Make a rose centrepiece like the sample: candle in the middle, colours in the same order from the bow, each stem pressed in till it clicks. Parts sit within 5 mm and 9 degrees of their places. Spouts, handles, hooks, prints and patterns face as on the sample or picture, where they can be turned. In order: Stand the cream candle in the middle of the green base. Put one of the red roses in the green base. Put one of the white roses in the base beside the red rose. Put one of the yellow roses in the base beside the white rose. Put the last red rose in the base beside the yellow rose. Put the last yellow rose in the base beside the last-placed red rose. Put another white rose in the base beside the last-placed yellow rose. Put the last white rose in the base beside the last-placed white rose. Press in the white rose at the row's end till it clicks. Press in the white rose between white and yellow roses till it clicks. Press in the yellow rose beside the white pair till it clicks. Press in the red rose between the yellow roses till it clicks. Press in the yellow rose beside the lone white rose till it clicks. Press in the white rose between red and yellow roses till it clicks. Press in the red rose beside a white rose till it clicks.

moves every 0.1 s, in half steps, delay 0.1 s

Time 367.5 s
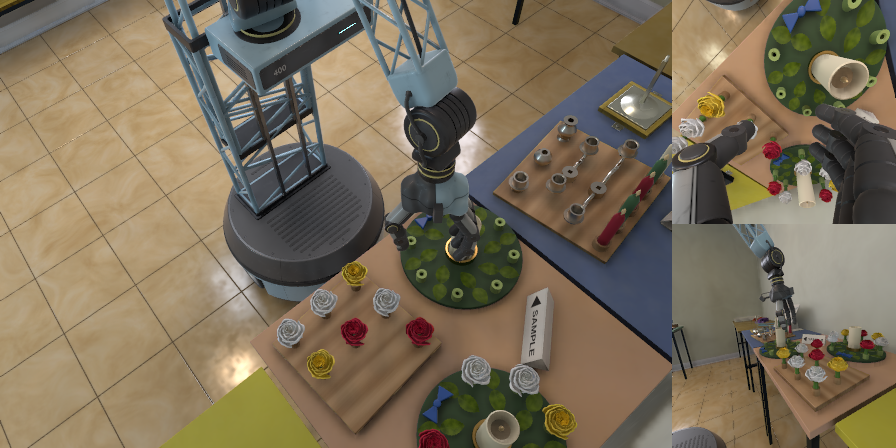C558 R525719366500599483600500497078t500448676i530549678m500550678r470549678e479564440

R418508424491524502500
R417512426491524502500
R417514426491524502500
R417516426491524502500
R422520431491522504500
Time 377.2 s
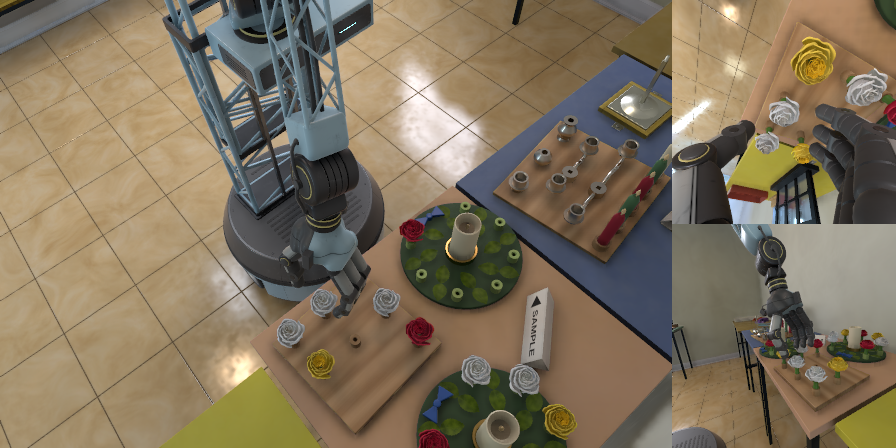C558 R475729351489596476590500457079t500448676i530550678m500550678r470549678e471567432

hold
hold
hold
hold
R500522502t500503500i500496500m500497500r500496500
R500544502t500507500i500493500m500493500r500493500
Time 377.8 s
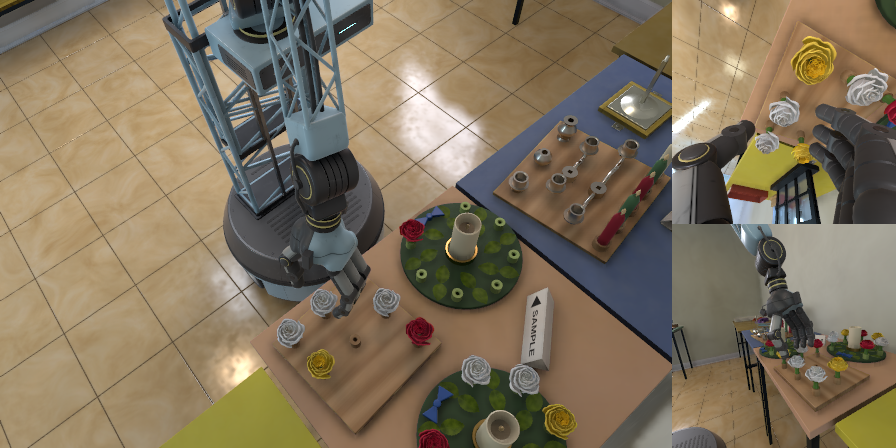C558 R475729351489596475590500457079t500448676i530550678m500550678r470549678e471567432

R500554502t500510500i500490500m500490500r500490500
R500544500t500512500i500489500m500488500r500489500
R500528502t500512500i500488500m500488500r500488500
R500514502t500512500i500488500m500488500r500488500
Rt500512500i500488500m500488500r500489500
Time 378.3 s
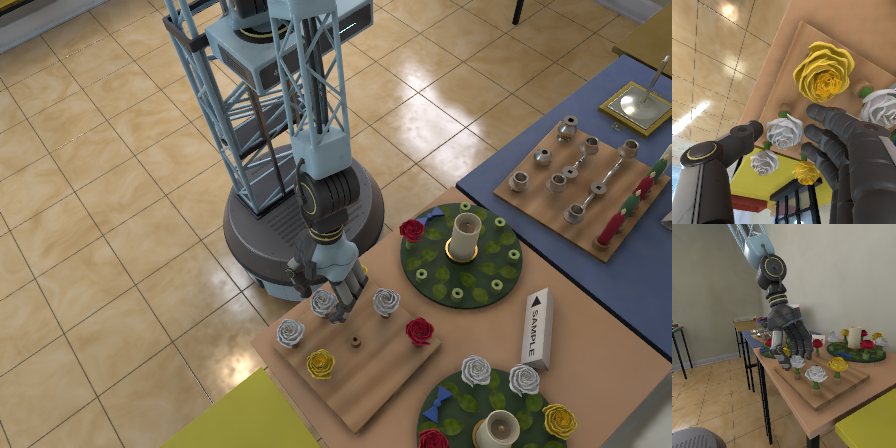C558 R475740351488596476590500457052t500461676i530536678m500536678r470535678e475574426

Rt500513500i500488500m500492500r500489500
Rt500502499i500501500m500498499r500502500
Rt500503498i500503499m500495498r500503500
Rt500504497i500504499m500493497r500504499
hold
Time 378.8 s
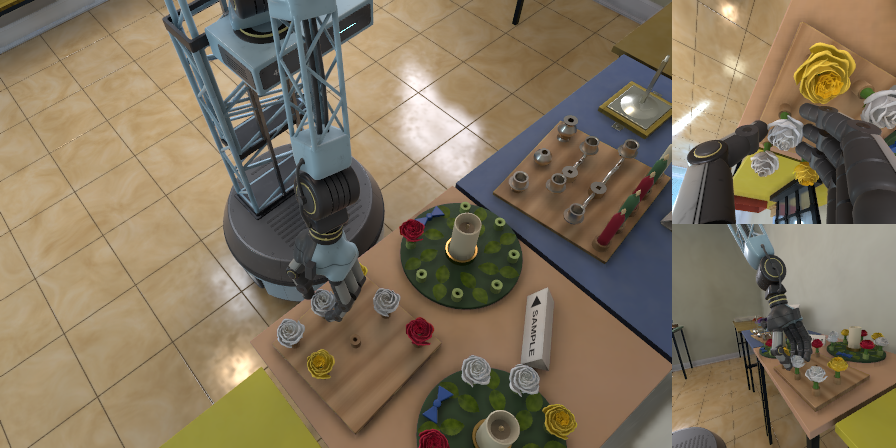C558 R474740351489596475590500457045t500466676i530529678m500534679r470530678e475574426

Rt500507499i500497500m500492499r500497500
hold
hold
Rm500491498
R500496500
R500476500
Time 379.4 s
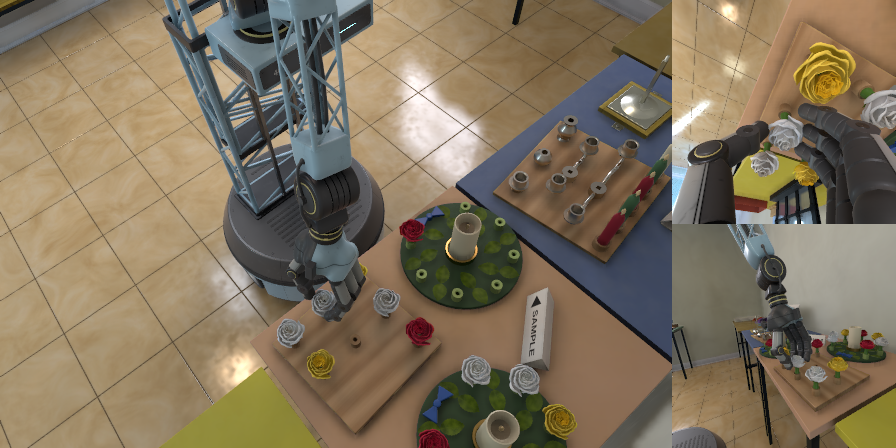C558 R474740351489596475590500457043t500468676i530526677m500534679r470527678e475574426

R502454500
R513428505
R531418510500502500500
R559428520500504500500e505462556
R582448529500506500500e526474550
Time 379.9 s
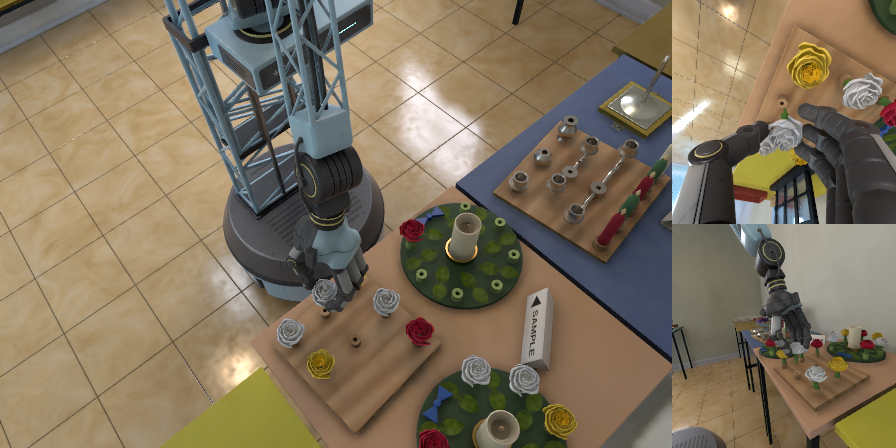C558 R477727352489596475590500457042t500468676i530526677m500534679r470527678e472566434

R599474535e547490540
R606492538500504502500e557500530
R606510540500506502500e563510519
R606520538500506500500e569518514
R603532538
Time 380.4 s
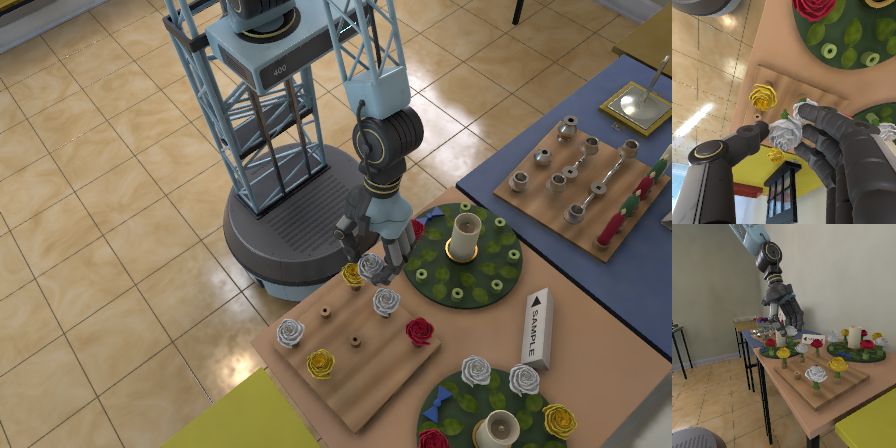C558 R501721361487596475588500453042t500468676i530526677m500534679r470527678e483564444

R597538534500504500500
R580544529
R559544520500502498500
R534538511t500506499i500499500m500490498r500499500
R513528505
